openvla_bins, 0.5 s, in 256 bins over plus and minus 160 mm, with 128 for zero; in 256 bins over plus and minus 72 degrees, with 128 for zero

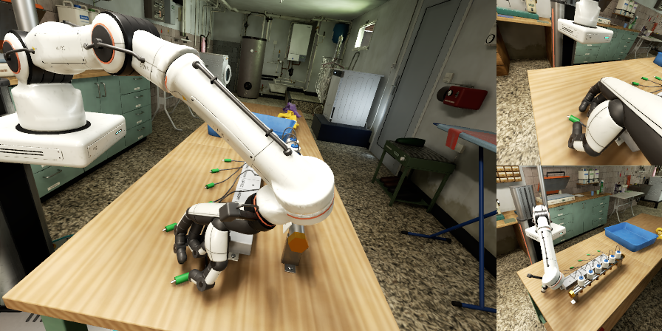R -121 209 472, -42 89 15, -62 -40 68, 15, tips 24 41 155, 24 93 156, 9 61 105, -14 57 94, -30 56 85. Base. Camera 421, 12 -90 -42

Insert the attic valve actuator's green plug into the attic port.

124 145 132 128 129 128 28 128 128 128 128 128 128 128 128 128 128 128 128 128 128 128 128 128 128
